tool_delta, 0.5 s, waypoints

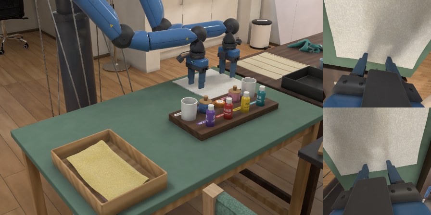R 150 665 1528, 0 100 -1, 63 -1 -77, 54. L 309 667 1659, 0 100 0, -64 0 77, 54. Base. Camera 1458, 0 46 89, 100 1 0

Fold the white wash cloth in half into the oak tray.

R500498515 L500502514 B500500500
